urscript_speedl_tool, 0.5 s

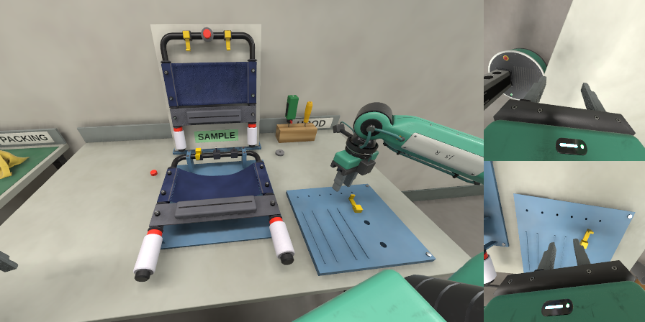R 305 399 393, 0 100 0, 91 0 41, 36. L -481 416 129, 0 100 0, -36 0 93, 72. Base. Head -22 38. Camera 1310, 0 62 79, 100 0 0

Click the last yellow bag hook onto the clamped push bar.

speedl(in_tool([-0.056, 0.049, 0.013, 0.00, 0.00, 0.42]), a=5) # right
rq_move(172) # right
speedl(in_tool([0.000, 0.001, 0.001, 0.00, 0.00, 0.00]), a=5) # left
rq_move(88) # left
set_base([0.000, 0.000, 0.000])
set_head([0.00, 0.00])
